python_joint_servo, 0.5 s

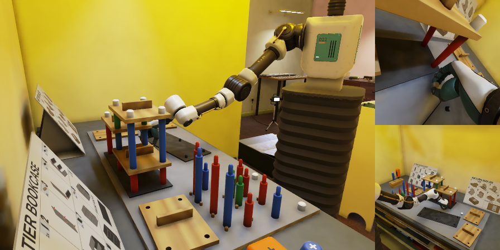R joints 37 24 37 -19 -57 73, 530 -582 33, 6 -4 -100, 24 -97 5, 12, tips 15 32 124, 23 58 125, 6 60 125, -10 41 57, -21 41 52. Torso joints 447. Base. Camera 1281 143 450, -79 -54 -30, -57 82 1
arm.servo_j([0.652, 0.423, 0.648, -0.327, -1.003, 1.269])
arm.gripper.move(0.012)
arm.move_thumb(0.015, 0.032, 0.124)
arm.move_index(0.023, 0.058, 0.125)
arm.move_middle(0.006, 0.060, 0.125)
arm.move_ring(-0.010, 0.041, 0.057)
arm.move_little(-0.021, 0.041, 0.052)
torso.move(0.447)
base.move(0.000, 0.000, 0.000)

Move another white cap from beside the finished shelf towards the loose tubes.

arm.servo_j([0.593, 0.419, 0.900, -0.292, -1.231, 1.242])
arm.gripper.move(0.000)
arm.move_thumb(0.018, 0.056, 0.114)
arm.move_index(0.021, 0.045, 0.120)
arm.move_middle(0.005, 0.049, 0.120)
arm.move_ring(-0.010, 0.043, 0.056)
